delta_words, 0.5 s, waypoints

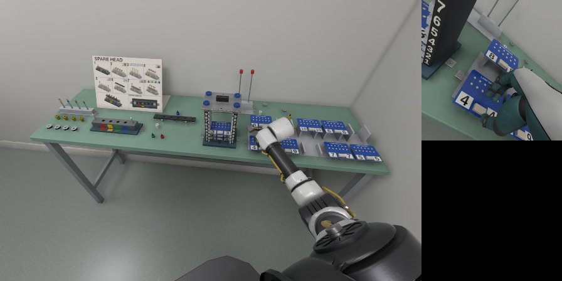R 247 645 618, 1 100 5, 12 -5 99, 28, tips 14 25 124, 24 68 126, 7 68 125, -10 40 66, -22 39 60. Base. Head -28 45. Camera 713, 0 71 70, 100 0 0

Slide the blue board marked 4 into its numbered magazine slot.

R left 1 down 29 away 1 tipaway 0 open 1t500500500i500500500m500500500r500500499l500500500 B500500500
